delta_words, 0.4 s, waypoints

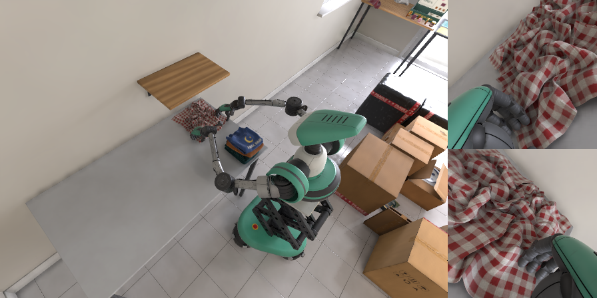R 128 1210 1164, -1 100 0, -89 -1 45, 55, tips 15 12 124, 21 82 125, 4 82 125, -13 79 122, -27 81 109. L -22 1209 958, 1 100 0, 68 -1 -73, 30, tips 16 -26 124, 21 -70 125, 4 -71 125, -12 -67 122, -28 -69 109. Base. Camera 1225, 9 80 59, 99 -11 0

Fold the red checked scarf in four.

R down 7 tipaway 0 close 25t501518499i500490499m500492500r500494500l500494500 L down 7 tipnear 1 tipright 1 close 15t500488498i500507498m500504499r500503500l500503500 B500500500
